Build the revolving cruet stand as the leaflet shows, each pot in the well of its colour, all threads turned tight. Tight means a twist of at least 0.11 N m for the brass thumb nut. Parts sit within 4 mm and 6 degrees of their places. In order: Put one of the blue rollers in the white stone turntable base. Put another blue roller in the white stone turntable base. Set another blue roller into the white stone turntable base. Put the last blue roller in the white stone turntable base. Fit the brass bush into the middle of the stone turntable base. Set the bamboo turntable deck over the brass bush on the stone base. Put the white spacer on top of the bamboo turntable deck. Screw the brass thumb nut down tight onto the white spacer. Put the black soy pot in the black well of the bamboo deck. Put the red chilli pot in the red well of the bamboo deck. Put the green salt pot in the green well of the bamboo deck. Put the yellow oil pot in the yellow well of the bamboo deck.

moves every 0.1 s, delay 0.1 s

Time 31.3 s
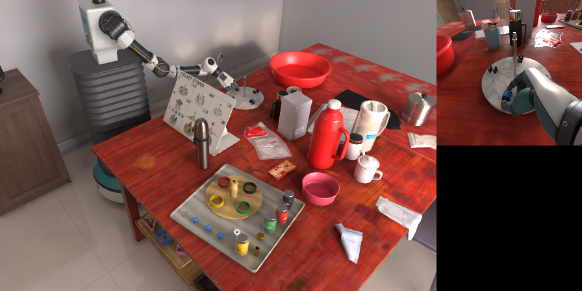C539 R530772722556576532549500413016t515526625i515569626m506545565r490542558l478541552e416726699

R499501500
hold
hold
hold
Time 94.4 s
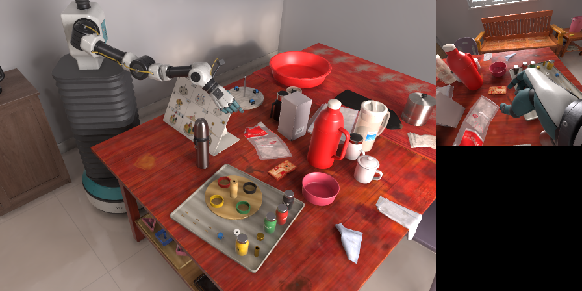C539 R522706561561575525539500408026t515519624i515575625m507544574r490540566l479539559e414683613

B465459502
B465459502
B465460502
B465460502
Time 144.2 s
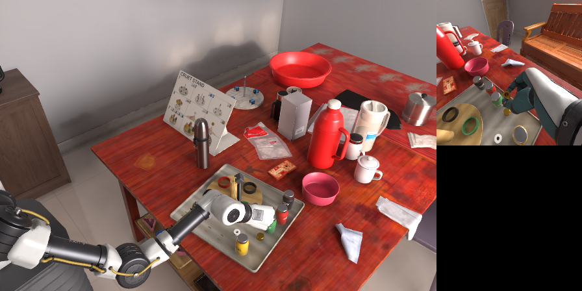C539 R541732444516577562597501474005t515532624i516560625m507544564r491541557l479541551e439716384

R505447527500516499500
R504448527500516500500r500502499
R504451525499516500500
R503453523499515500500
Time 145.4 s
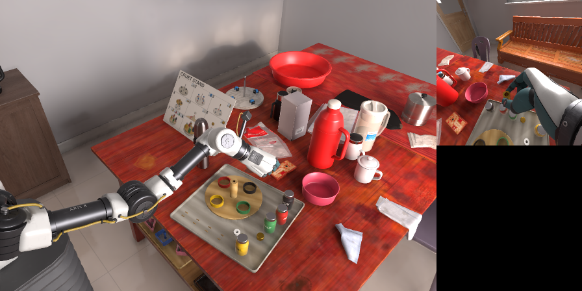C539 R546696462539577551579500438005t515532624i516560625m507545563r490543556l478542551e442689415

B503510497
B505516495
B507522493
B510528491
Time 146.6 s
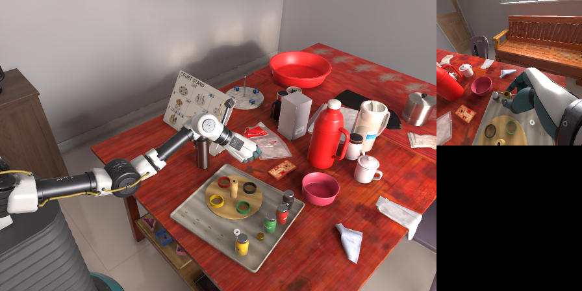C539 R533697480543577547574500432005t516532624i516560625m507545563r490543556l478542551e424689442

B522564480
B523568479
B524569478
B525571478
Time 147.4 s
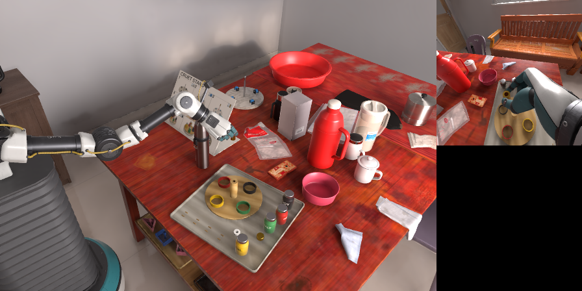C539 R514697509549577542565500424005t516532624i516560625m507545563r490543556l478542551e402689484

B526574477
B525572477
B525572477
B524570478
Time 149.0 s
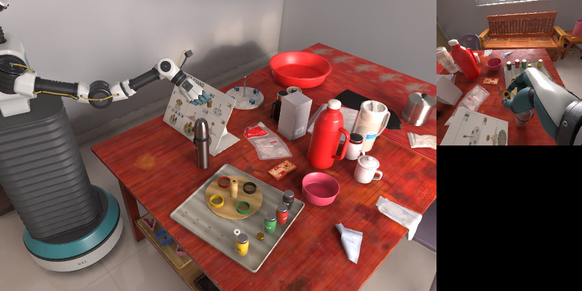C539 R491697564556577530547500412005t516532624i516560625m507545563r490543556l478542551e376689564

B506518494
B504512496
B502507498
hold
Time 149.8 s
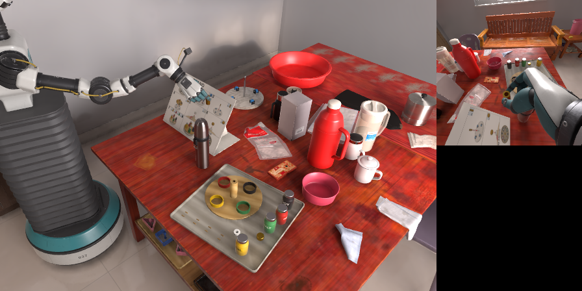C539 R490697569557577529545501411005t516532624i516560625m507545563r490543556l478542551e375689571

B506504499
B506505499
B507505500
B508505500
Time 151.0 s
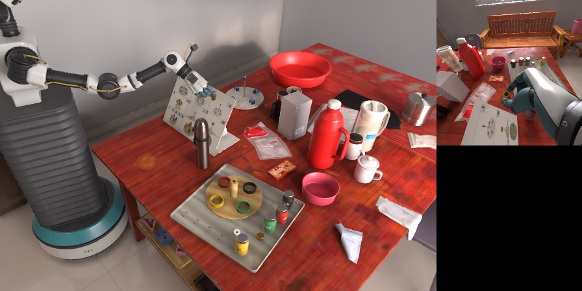C539 R496697579557577529545500411005t516532624i516560625m507545563r490543556l478542551e381689581

B506504500
B505504500
B504503500
B503502500
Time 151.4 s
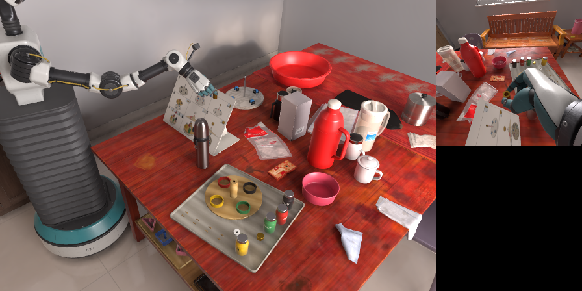C539 R497697581557577529545500411005t516532624i516560625m507545563r490543556l478542551e383689583

hold
B501500500
hold
hold
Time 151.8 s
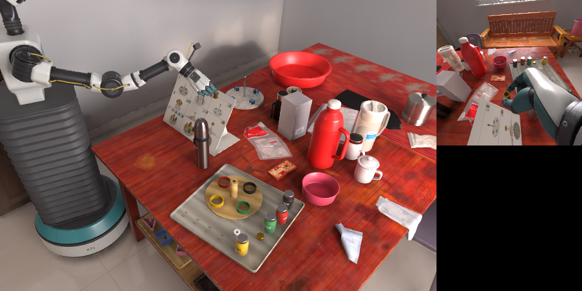C539 R498697582557577529545500411005t516532624i516560625m507545563r490543556l478542551e383689584

hold
hold
hold
R498498500
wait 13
B502506500
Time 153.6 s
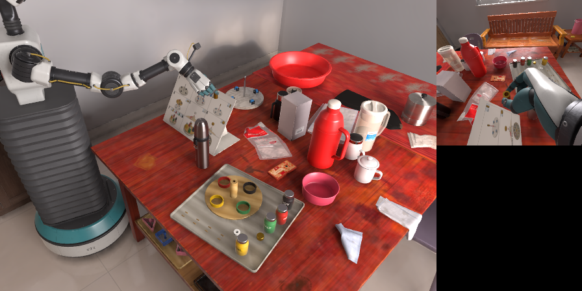C539 R498697582557577529545500411005t516532624i516560625m507545563r490543556l478542551e383689584

B507518500
B513533500
B516544500
B517547500
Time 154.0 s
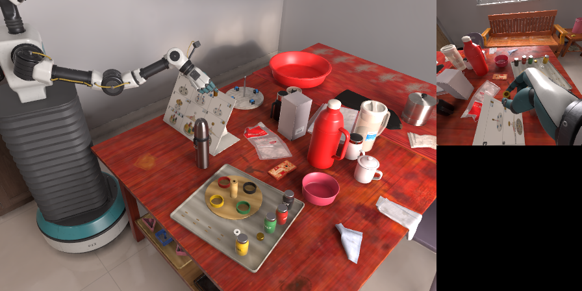C539 R498697590557577530545501411005t516532624i516560625m507545563r490543556l478542551e383689591

B515541500
B510527500
B505511500
B503502501
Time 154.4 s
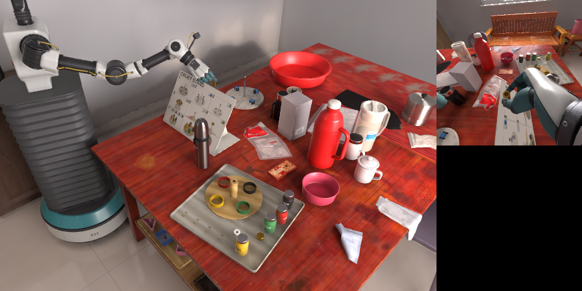C539 R496696609557577528545500411005t516532624i516560625m507545563r490543556l478542551e382689609

B507501502
B512505503
Rt500511497 B518510503
B523514505
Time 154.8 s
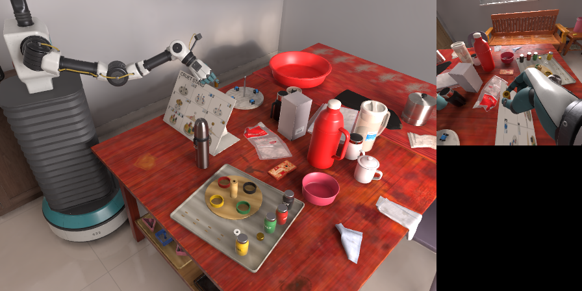C539 R499697609557577530545501411005t516532624i516560625m507545563r490543556l478542551e384689611

B528516506
B531517507
B535519507
B538520507
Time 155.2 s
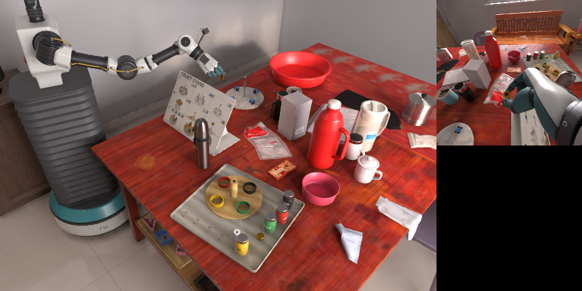C539 R508697626556577530547500412005t515532624i516560625m507545563r490543556l478542551e392689623

B541522508
B544524509
B546526510
B548527510
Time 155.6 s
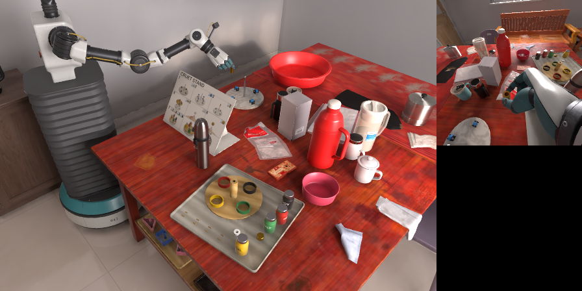C539 R520697646556577532549500413005t515532624i516560625m507545563r490543556l478542551e403689640

B549527510
B549527510
B549527510
B549526510
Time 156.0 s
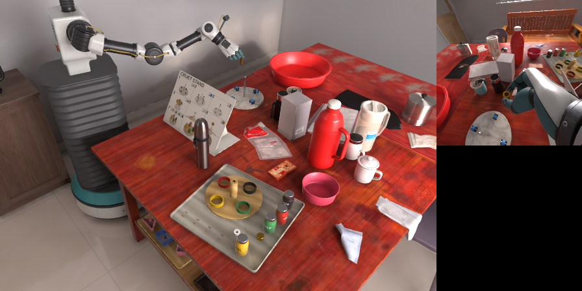C539 R533697671555577533552500414005t515532624i516560625m507545563r490543556l478542551e417689662

B548525510
B546525510
B543524509
B541523508
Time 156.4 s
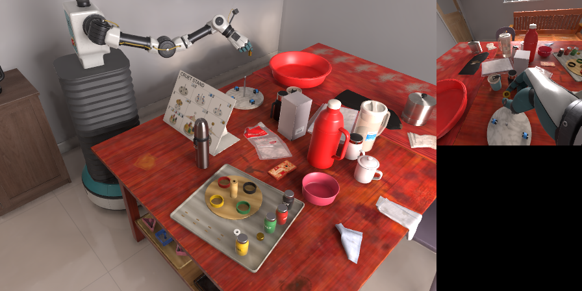C539 R547697699554577535554500416005t515532624i516560625m507545563r490543556l478542551e432689689

B539521508
B535519507
B532517507
B527515506
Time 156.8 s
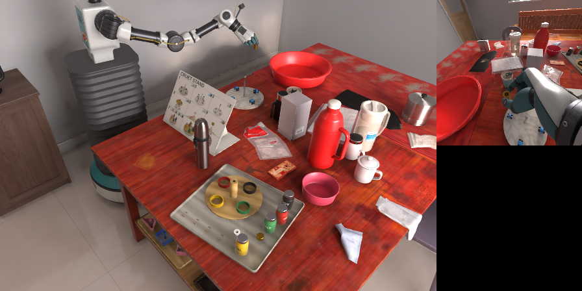C539 R555697716553577536556500417005t515532624i516560625m507545563r490543556l478542551e440689702

B523513505
B518510503
Rt502510497 B513507502
B508504502
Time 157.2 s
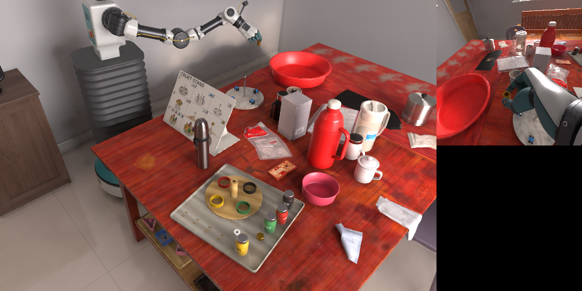C539 R560697728553577537557500418005t515532624i516560625m507545563r490543556l478542551e446689713

hold
hold
hold
hold
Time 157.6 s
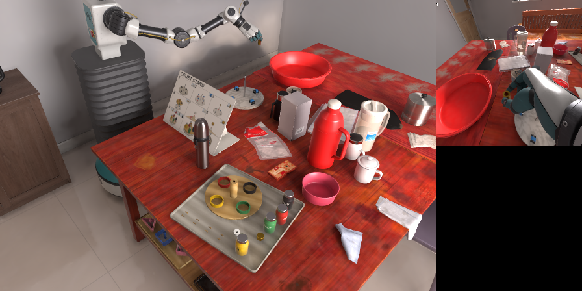C539 R561697729552577537557500418005t516532624i516560625m507545563r490543556l478542551e447689715

hold
hold
hold
hold
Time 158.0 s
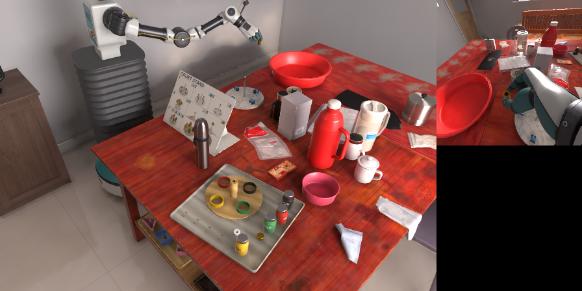C539 R561697729552577537557500418005t516532624i516560625m507545563r490543556l478542551e447689716

hold
R493505494500504500500
R487514487500508500500
R481524479500513500500
R478528475500516500500
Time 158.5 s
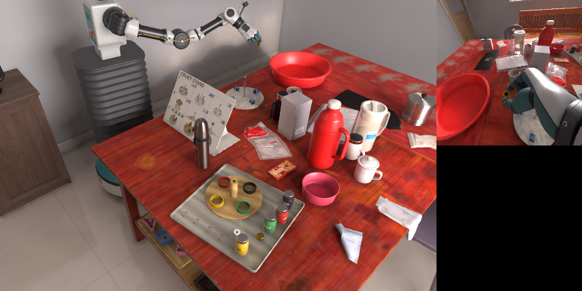C539 R559700727554577534553501415005t516532624i516560625m507545563r490543556l478542551e446692715

R475531472500517500500
R475532472500518500500
R475532471500518500500
R476533472500518500500
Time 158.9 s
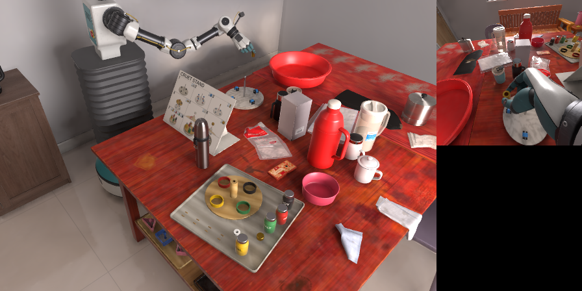C539 R550712716560577522533501406005t516532624i516560625m507545563r490543556l478542551e440705710

R477532474500516500500
R480530477500514500500
R486525484500510501500
R493518492
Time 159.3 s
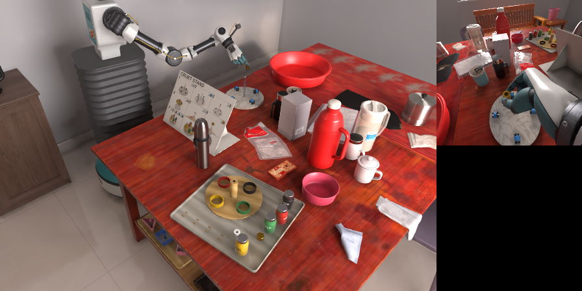C539 R542726705564577508511501401005t516532624i516560625m507545563r490543556l478542551e435714706

R497510498500502500500
hold
R498498501
hold
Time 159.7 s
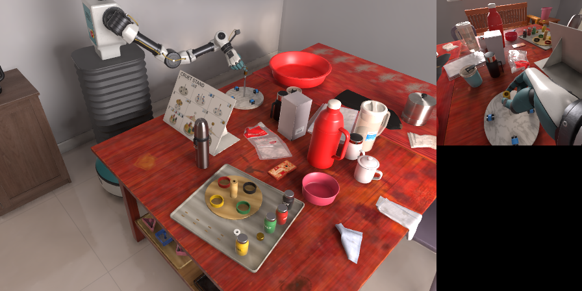C539 R541731703564577505506501400005t516532624i516560625m507545563r490543556l478542551e433716705

hold
hold
R498500501499500500500
R498503501498500500500
R498506501
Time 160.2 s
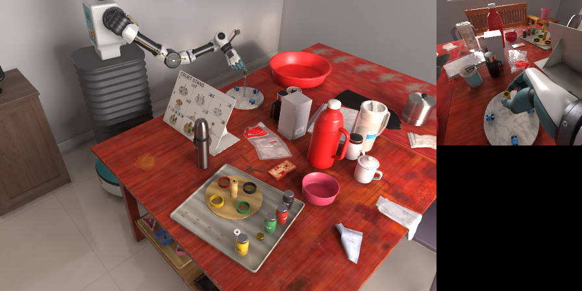C539 R540731703564577504506501400005t516532624i516560625m507545563r490543556l478542551e433716705

R498508501
R498509501
R498510500
R499509500
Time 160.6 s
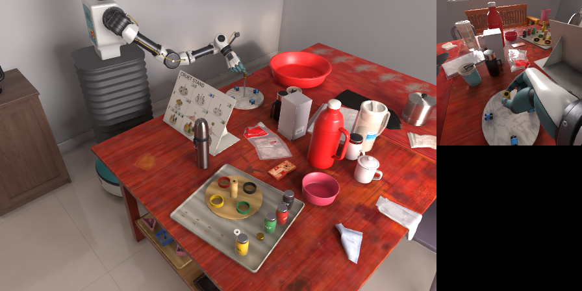C539 R540736703564577504506499400005t516532624i516560625m507545563r490543556l478542551e432716705

R499507500
R498504501
R498500500
hold
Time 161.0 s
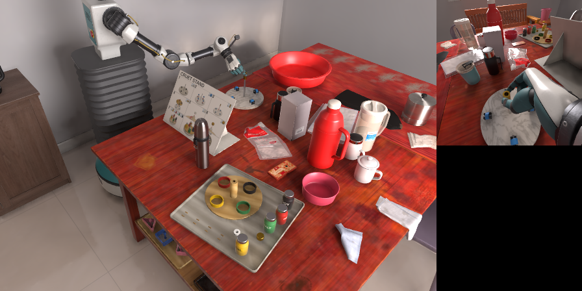C539 R540739703564577504506499400005t516532624i516560625m507545563r490543556l478542551e432717705

R499497500
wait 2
R499503501
R499510501
R498520501
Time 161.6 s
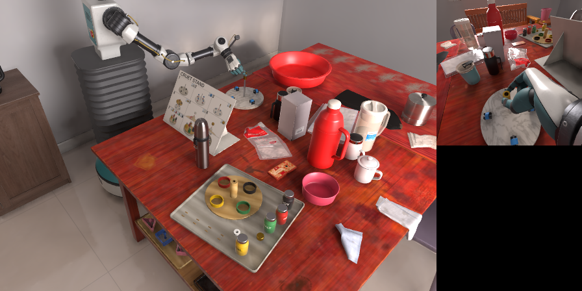C539 R540739703564577504506500400005t516532624i516560625m507545563r490543556l478542551e432717705

R498526500
R498532500
R498535500
R498536501
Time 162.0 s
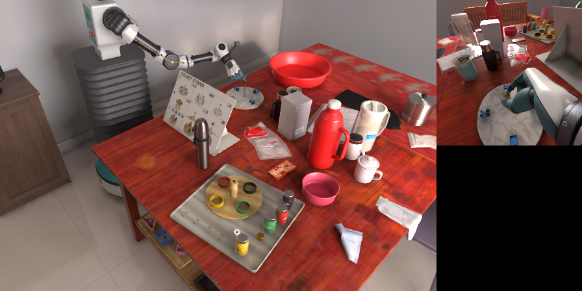C539 R540750703564577504506500400005t516532624i516560625m507545563r490543556l478542551e431718705

R498533500
R499526500
R498520500t500510497
R499514501
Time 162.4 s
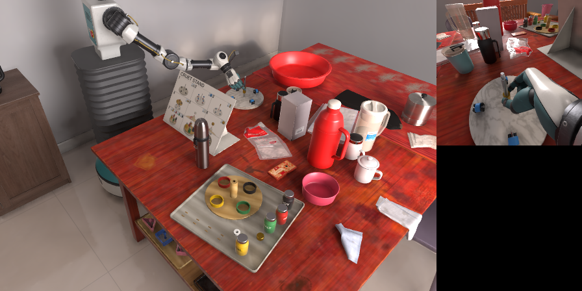C539 R540764703564577504506499400005t516532624i516560625m507545563r490543556l478542551e431717707

R498511500
R499505500
R498501500
hold
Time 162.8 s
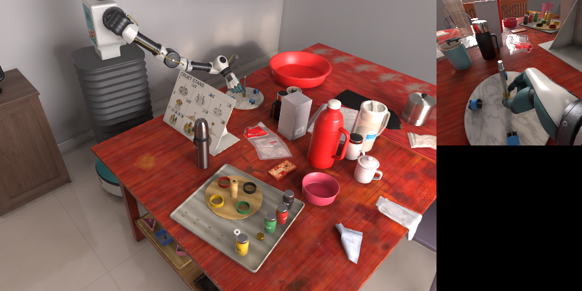C539 R540769703564577504506499400005t516533624i516560625m507545563r490543556l478542551e432716708

hold
Rt500505499i501495499
Rt499500500i500499500
Rt500498500i500502500
R498497500t500496500i499504500
R493490500t500492500i499509500m500500502r500499502l500499501
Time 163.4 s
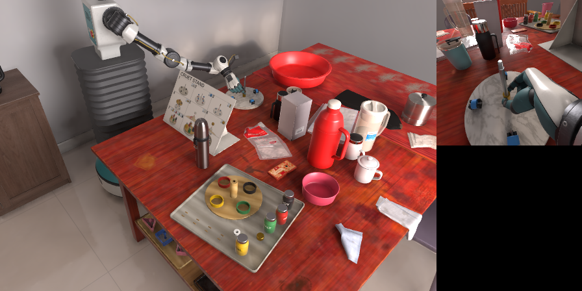C539 R540769703564577504506500400008t515531624i516562626m507545563r490543556l478542551e432716708

R486481499m500497504r500497503l500498505
R478470500t500496500i500504500m500500505r500498506l500499504
R474462501m500500506r500499504l501498504
R475454505500499500500m500500506l501499504
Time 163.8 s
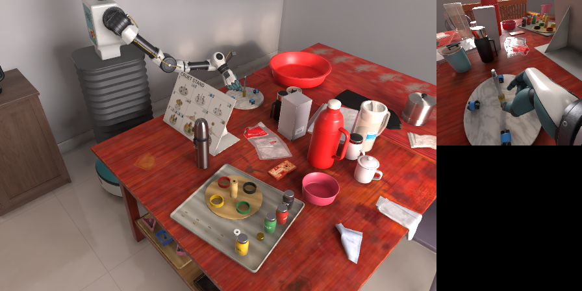C539 R535761703564577504506500400018t515524624i515570626m507544567r490540560l478540555e426722705

R479449509500498500500m500500505r500500502l501499504
R482446512500498501500m500499503r500500502l500501503
R482447512500498501500m500500502r500500502l500500502
R482446511500498500500r500500502
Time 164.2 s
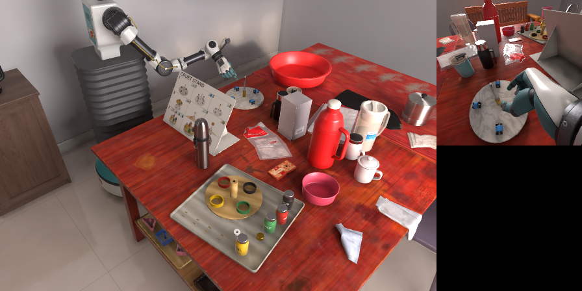C539 R526742706563577506509500400018t515524624i515570626m507543573r490540563l478539559e421727703

R482446511499498500500r500500502
R483446511499498500500r500500502
R483446512500498500500
R483449511500498500500
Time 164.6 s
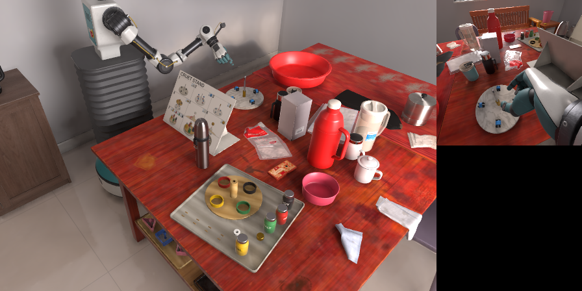C539 R520722710563577507512499401018t515524624i515570626m507543574r490540565l478539560e421726708

R483452510500498500500
R487462507500498500500
R490473506
R494484503
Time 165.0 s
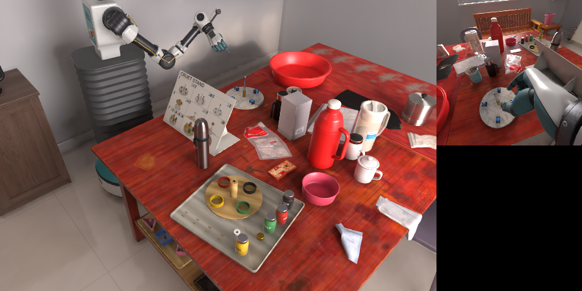C539 R514705714562578509515500401018t515524624i515570626m507543574r490540566l478539560e423721714

hold
hold
hold
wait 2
B498499500
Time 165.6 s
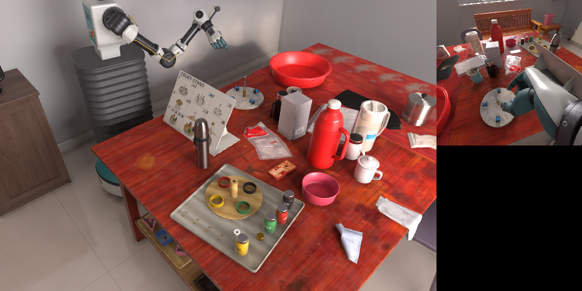C539 R513703715562578509515500401018t515524624i515570626m507543574r490540566l478539560e424720716

B494497500
B489495500
B485493500
B480491499
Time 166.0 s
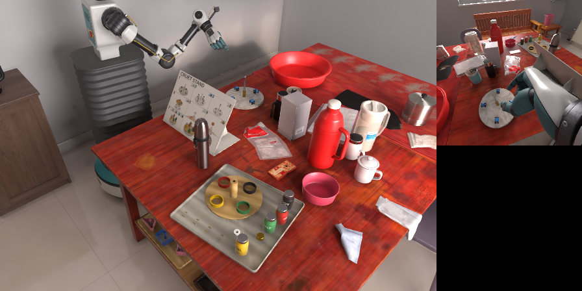C539 R512703712562578509515500401018t515524624i515570626m507543574r490540566l478539560e423720714

B475489499
B471487499
B467485500
B464483500
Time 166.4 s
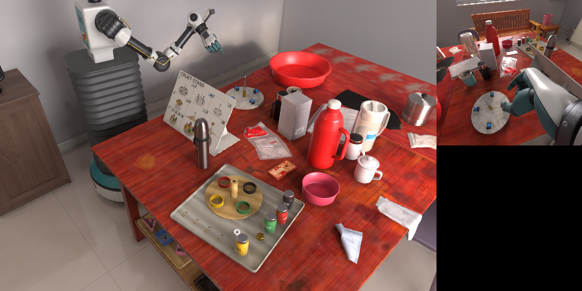C539 R505703702562578509514500401018t515524624i515570626m507543574r490540566l478539560e417720704

B460481499
B456480499
B452479499
B450477499
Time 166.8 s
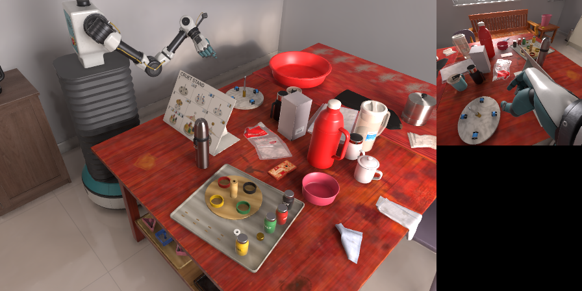C539 R495703686562578509514500401018t515524624i515570626m507543574r490540566l478539560e407720689

R498498501 B448476499
B446475499
B444474499
B441473499
